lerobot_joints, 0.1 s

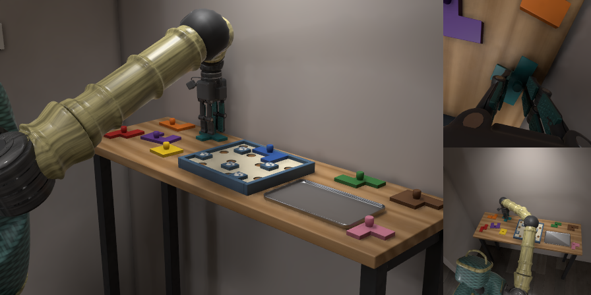R joints 116 9 53 68 -53 -73 -43, 902 23 35, 1 -1 -100, 100 -5 1, 32. Torso joints 480. Base. Camera -530 -1276 597, 71 63 -31, 66 -75 -1
{"j1.pos": 116.0, "j2.pos": 9.4, "j3.pos": 52.6, "j4.pos": 67.9, "j5.pos": -52.8, "j6.pos": -73.1, "j7.pos": -43.2, "grip.pos": 29, "t1.pos": 480.4, "forward.pos": 0.0, "left.pos": 0.0, "turn_left.pos": 0.0}

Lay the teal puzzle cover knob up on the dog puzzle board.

{"j1.pos": 115.9, "j2.pos": 9.4, "j3.pos": 52.5, "j4.pos": 67.9, "j5.pos": -52.8, "j6.pos": -73.0, "j7.pos": -43.2, "grip.pos": 11, "t1.pos": 480.4, "forward.pos": -0.1, "left.pos": 0.0, "turn_left.pos": 0.0}
